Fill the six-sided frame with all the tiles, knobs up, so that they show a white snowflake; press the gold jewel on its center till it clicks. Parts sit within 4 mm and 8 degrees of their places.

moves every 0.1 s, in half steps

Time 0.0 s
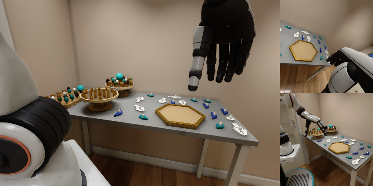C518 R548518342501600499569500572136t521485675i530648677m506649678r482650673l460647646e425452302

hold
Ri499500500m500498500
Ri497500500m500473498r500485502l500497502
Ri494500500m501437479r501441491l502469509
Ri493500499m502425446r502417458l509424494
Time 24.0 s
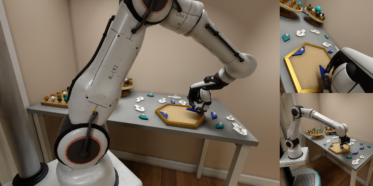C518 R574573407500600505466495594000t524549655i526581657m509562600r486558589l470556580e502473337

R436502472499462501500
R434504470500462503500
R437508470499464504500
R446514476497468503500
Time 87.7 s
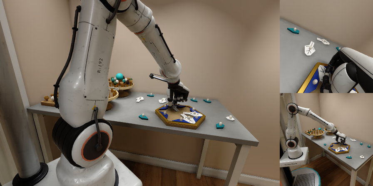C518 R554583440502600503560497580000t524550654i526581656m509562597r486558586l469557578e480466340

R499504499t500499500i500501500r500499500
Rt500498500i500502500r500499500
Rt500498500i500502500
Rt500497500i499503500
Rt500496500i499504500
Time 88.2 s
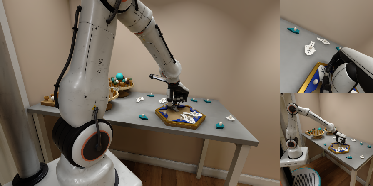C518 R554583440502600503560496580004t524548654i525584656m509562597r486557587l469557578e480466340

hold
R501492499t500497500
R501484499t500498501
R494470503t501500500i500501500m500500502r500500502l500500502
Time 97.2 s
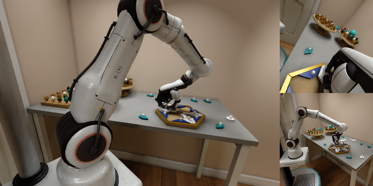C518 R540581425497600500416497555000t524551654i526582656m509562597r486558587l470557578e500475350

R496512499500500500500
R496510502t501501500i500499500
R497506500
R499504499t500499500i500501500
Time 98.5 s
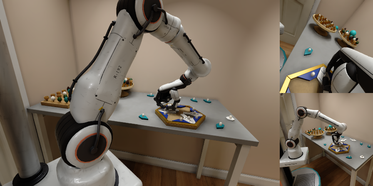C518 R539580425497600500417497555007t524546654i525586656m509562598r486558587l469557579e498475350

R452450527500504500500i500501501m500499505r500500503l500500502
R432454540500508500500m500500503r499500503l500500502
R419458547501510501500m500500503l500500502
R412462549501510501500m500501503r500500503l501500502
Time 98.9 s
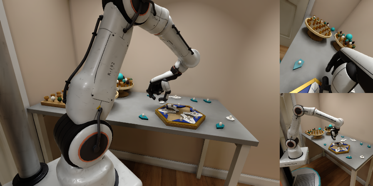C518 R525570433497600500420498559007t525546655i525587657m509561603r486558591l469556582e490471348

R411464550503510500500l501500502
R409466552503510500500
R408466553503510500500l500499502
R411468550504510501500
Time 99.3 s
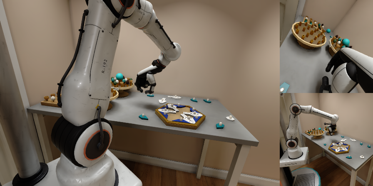C518 R506563445498600501424498565007t525546655i525587657m509562605r486558593l470556584e481468345

R406468552504510501500
R411468550504510501500l501500500
R411468550504510501500
R409468552503510500500
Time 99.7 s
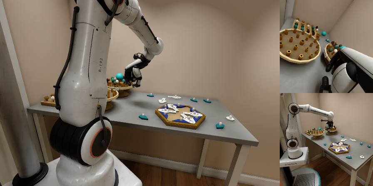C518 R486556457498600502429497571007t525546655i525587657m509562605r486558593l470555585e475467343

R406468552503510500500
R411468550504510501500
R409470552504512501500
R406474552504512501500
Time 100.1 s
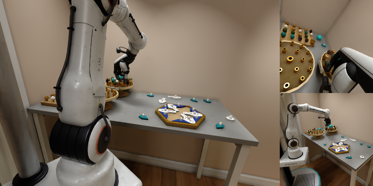C518 R466550468499600502435497576007t525546655i525587657m509562605r486558593l470555585e470467345

R408480553504512501500
R409482557504512501500
R412492560503510500500
R412498563503510500500
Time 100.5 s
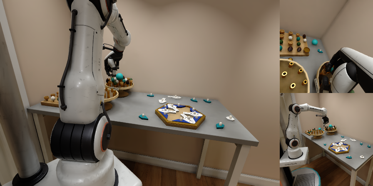C518 R446547481499600503442497581007t525546655i525587657m509562605r486558593l470555585e467468352

R414512567503512500500
R419524570504514501500
R427536571503514503500
R431542569503512503500
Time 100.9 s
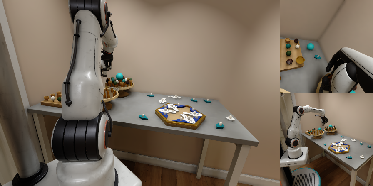C518 R428551495499600503450497586007t525546655i525587657m509562605r486558593l470555585e461474365

R432550571503512500500
R432552571503512500500
R434554569503512503500
R435554568503512503500
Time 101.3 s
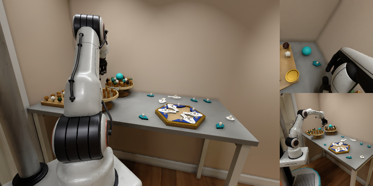C518 R413562511499600502458497591007t525546655i525587657m509562605r486558593l470555585e454486380

R438556565504512501500
R439558564504512501500
R450558552503510500500
R463554539503508500500
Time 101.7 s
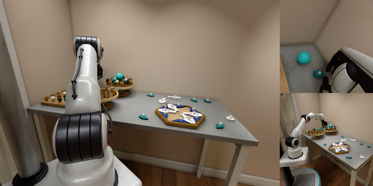C518 R400574523499600502465498594007t525546655i525587657m509562605r486558593l470555585e446502393

R475542523504506501500
R488530513
R497514506
hold
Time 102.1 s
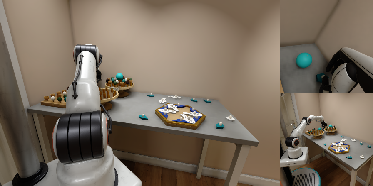C518 R396581527498600503468496595007t525546655i525587657m509562605r486558593l470555585e443508396

hold
hold
hold
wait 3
R503504497
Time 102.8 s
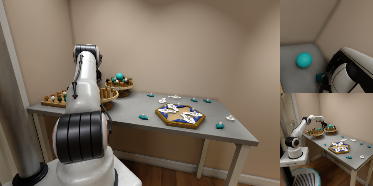C518 R396581527498600504468496594007t525546655i525587657m509562605r486558593l470555585e443508396

R504514496
R503522497
R501522499t500503500i500497500
R503520497t500505500i500495500
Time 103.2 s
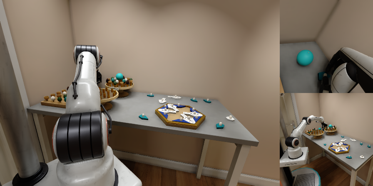C518 R397586527498600504468496594006t525547655i525587657m509562605r486558593l470555585e444508397

R503512497i501495500
R500504497t500503500i501495500
Rt500498500i500498500
Rt500499499i500499499m500500499r500500499l500500499
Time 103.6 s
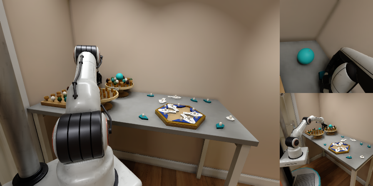C518 R397587527498600504468496594000t525550655i526582657m509562605r486558593l470555585e444508397

Rt500500499m500500497r500500497l500500497
Rt500502500i500499500m500500496l500501497
Rt500502500r500500497l500501497
hold
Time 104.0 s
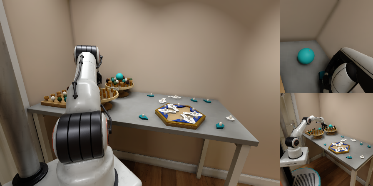C518 R397588527498600504468496594000t525550654i526582656m509562601r486558590l470556581e443508397

hold
R501488499m500500499
R501476496
R507456487500502500500
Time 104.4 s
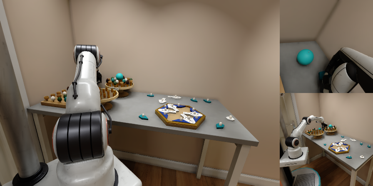C518 R397585527498600504468496595000t525550655i526582657m509562600r486557589l469556580e444508396

R514442474500504500500
R524434454501504499500
R533434437501506499500
R538432426500508497500
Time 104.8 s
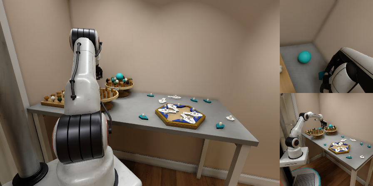C518 R403571517499600506472494596000t525550655i526582657m509562600r486557589l469556580e447493386

R545436418499508499500
R548440415499508499500
R552446414497508497500
R558454414497508497500
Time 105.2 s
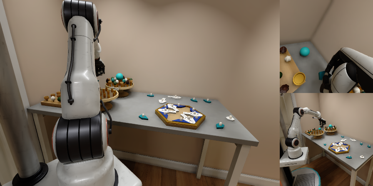C518 R413559499499600506478494597000t525550655i526582657m509562600r486557589l469556580e453477368

R563464414497508497500
R566472414497508497500
R572476414499508499500
R576484418497508500500
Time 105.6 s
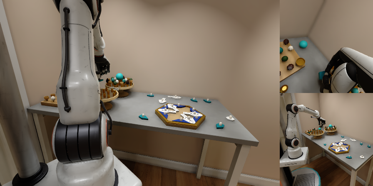C518 R428553481500600507484493598000t525550655i526582657m509562600r486557589l469556580e460467348

R579490420496508499500
R582494426496508499500
R589496427497510497500
R592498430497510497500
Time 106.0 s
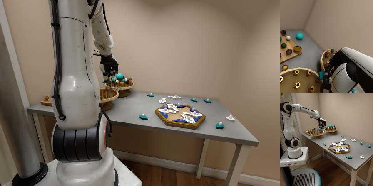C518 R447552465500600507491493599000t525550655i526582657m509562600r486557589l469556580e464464330

R592500433497510500500
R592504436497510500500
R593506437497508497500
R592508439497508497500
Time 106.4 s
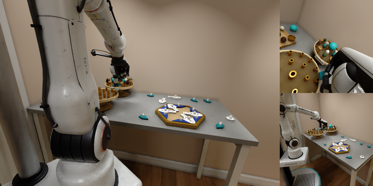C518 R466553452501600507498493600000t525550655i526582657m509562600r486557589l469556580e465464316

R595510438499510499500
R596514437499510499500
R596516440499508499500
R596516443497508497500
